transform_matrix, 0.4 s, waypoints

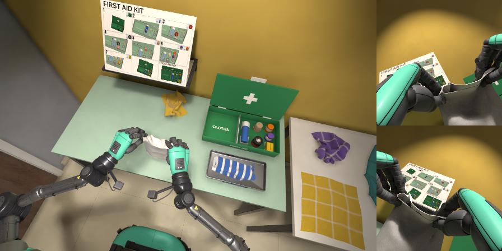R 548 -39 337, 69 45 -56, 60 8 80, 0, tips 14 42 125, 23 51 126, 5 52 126, -13 47 121, -28 49 109. L 549 61 345, 70 -44 -56, -59 8 -80, 0, tips 13 -39 125, 17 -53 126, 4 -51 126, -12 -47 122, -28 -49 109. Base. Camera 271 -148 1019, 48 7 -87, 23 -97 5
right matrix: -0.407 0.595 0.693 0.548 0.889 0.082 0.451 -0.039 0.212 0.799 -0.562 0.337; gripper: 0.000; thumb: 0.014 0.042 0.125; index: 0.023 0.051 0.126; middle: 0.005 0.052 0.126; ring: -0.013 0.047 0.121; little: -0.028 0.049 0.109
left matrix: -0.401 -0.590 0.701 0.549 -0.893 0.080 -0.443 0.061 0.205 -0.803 -0.559 0.345; gripper: 0.000; thumb: 0.013 -0.039 0.125; index: 0.017 -0.053 0.126; middle: 0.004 -0.051 0.126; ring: -0.012 -0.047 0.122; little: -0.028 -0.049 0.109
base: 0.000 0.000 0.000

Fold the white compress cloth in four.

right matrix: -0.406 0.596 0.693 0.598 0.889 0.082 0.451 -0.032 0.212 0.799 -0.563 0.334; thumb: 0.018 0.070 0.112; index: 0.019 0.034 0.119; middle: 0.005 0.043 0.121
left matrix: -0.401 -0.591 0.700 0.598 -0.893 0.080 -0.443 0.069 0.206 -0.803 -0.560 0.342; thumb: 0.018 -0.069 0.112; index: 0.020 -0.035 0.118; middle: 0.005 -0.043 0.121
